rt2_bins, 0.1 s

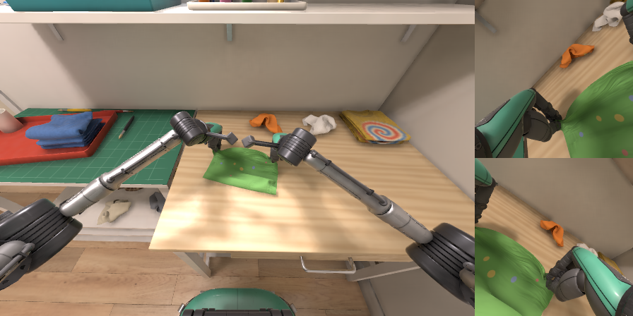R 546 -126 58, 17 0 -99, 97 -18 16, 0, tips 16 36 124, 21 48 125, 3 45 124, -13 47 121, -28 49 109. L 598 77 56, 16 0 -99, -96 24 -15, 0, tips 15 -38 124, 22 -48 125, 6 -48 125, -13 -47 121, -27 -49 109. Base. Head 0 36. Camera 170 0 457, 68 0 -73, 0 -100 0

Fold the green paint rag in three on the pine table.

0 123 128 131 128 121 128 255 128 128 128 128 128 128 128 128 128 128 128 128 128 128 128 123 130 131 128 122 128 255 128 128 128 128 128 128 128 128 128 128 128 128 128 128 128 128 128 128 128 128
